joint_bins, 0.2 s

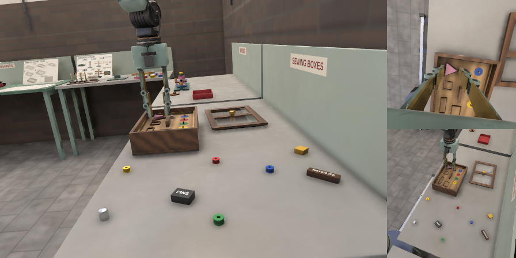R joints 25 42 90 0 48 -24, 795 -360 88, 0 0 -100, -1 -100 0, 50. Torso joints 22. Base. Camera -211 -519 328, 95 3 -31, 0 -100 -9

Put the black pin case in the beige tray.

131 120 136 128 128 117 72 128 128 128 128
